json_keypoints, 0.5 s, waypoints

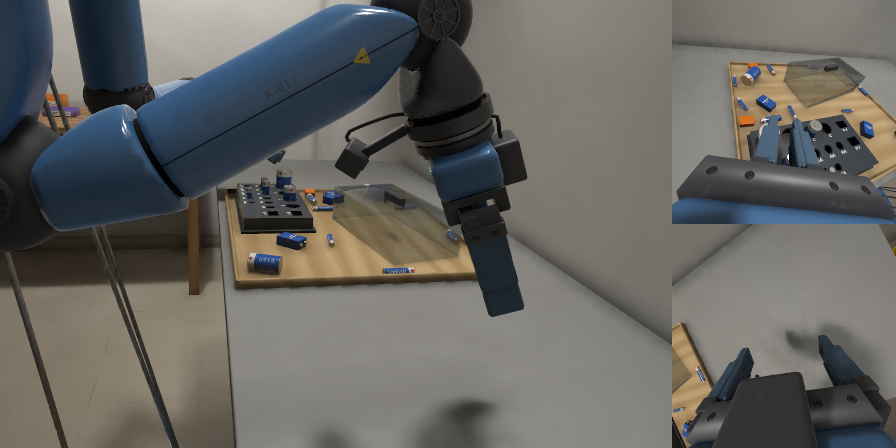R 472 -221 938, 42 -1 -91, -29 -95 -12, 94. L 367 491 886, 80 -39 -46, -41 -91 6, 19. Base. Camera 224 -622 1121, 23 92 -32, 97 -22 7
{"right": {"points": [421.7, -219.6, 1047.5, 487.9, -166.7, 945.3, 455.2, -275.0, 931.5]}, "left": {"points": [271.3, 537.8, 941.4, 359.0, 473.4, 887.1, 374.9, 508.8, 884.8]}, "base": [0.0, 0.0, 0.000]}

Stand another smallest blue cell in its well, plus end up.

{"right": {"points": [422.2, -219.8, 1047.5, 488.3, -166.8, 945.3, 455.6, -275.1, 931.5]}, "left": {"points": [374.1, 523.4, 984.4, 434.9, 487.4, 885.5, 436.5, 525.8, 880.1]}, "base": [0.1, -0.1, 0.000]}
